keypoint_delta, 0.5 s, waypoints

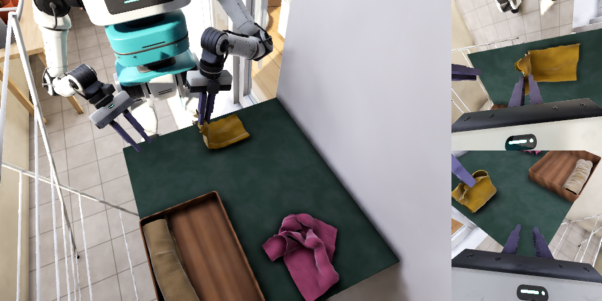R -294 715 534, 52 77 -36, -61 5 -79, 33. L -93 681 603, -19 95 -23, 91 27 33, 11. Base. Camera 784, -3 82 57, 100 3 0

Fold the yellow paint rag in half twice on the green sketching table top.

R500500500 L527501511487496493495496497 B500500500
